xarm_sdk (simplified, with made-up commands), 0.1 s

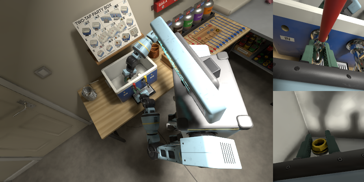R 473 -325 147, 37 25 -90, -73 -53 -44, 33. L 387 -218 163, 55 -75 -37, -80 -60 1, 23. Base. Camera 207 273 1079, 17 -46 -87, -99 -5 -16
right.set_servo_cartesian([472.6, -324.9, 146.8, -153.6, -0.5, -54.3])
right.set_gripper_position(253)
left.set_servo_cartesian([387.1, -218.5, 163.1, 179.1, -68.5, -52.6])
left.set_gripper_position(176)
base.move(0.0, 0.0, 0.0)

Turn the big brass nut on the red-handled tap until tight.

right.set_servo_cartesian([473.0, -324.8, 147.5, -150.6, -0.4, -54.3])
right.set_gripper_position(0)
left.set_servo_cartesian([387.5, -219.0, 162.9, 179.0, -68.5, -52.6])
left.set_gripper_position(2)
base.move(0.1, -0.1, 0.0)
